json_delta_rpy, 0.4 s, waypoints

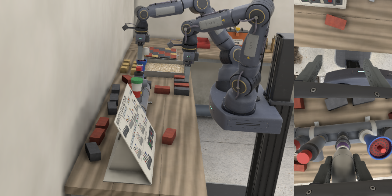R 562 -98 330, 0 0 -100, 0 -100 0, 39. L 323 160 322, 0 0 -100, 0 -100 0, 78. Base. Camera 415 1753 859, 5 -92 -38, -100 -7 5

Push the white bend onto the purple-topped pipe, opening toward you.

{"right": {"position": {"x": -1.2, "y": 1.3, "z": -33.0}, "rotation": {"roll": 0.0, "pitch": 0.1, "yaw": 0.0}, "grip": 0.26}, "left": {"position": {"x": 0.0, "y": 0.1, "z": 0.5}, "rotation": {"roll": -0.2, "pitch": -0.1, "yaw": 0.0}}, "base": {"forward": -0.2, "left": 0.0, "turn_left": 0.0}}
